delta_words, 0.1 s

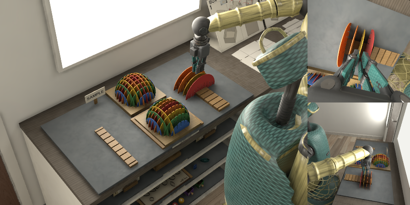R 212 1162 1529, 1 100 -1, 64 -1 -77, 10. Base. Camera 2063, 0 67 74, 100 0 0

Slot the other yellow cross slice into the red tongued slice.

R down 9 tipaway 0 B500500500
